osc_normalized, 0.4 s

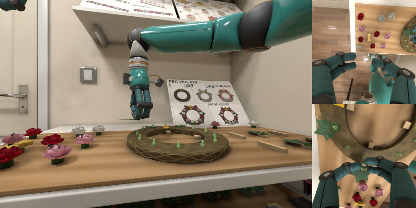R 542 -20 934, 0 1 -100, -95 -30 0, 9, tips 0 -14 130, 12 10 130, -12 14 131. L 480 284 1179, 0 0 -100, 0 -100 0, 32, tips 0 25 130, 12 -24 131, -12 -24 131. Base. Head -9 0. Camera 184 -15 979, 99 -16 0, -16 -99 0

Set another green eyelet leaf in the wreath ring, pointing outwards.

[0.009, -0.006, -0.150, 0.001, 0.000, -0.022, 1.00, 0.000, 0.000, 0.000, 0.000, 0.000, 0.000, 0.000, 0.000, 0.000, 0.000, 0.000, 0.000, 0.000, 0.000, 0.000, 0.49, 0.000, 0.000, 0.000, 0.000, 0.000, 0.000, 0.000, 0.000, 0.000, 0.000, 0.000, 0.000, 0.000, 0.000]
